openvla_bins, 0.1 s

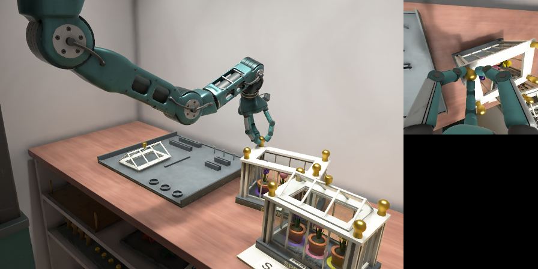R 200 13 1123, 29 94 18, 23 11 -97, 20, tips 0 -18 153, 16 9 153, -15 9 152. Base. Camera 573, 2 -94 -34

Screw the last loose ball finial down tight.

128 128 128 127 165 142 7 128 128 128 127 127 128 129 127 128 128 128 128
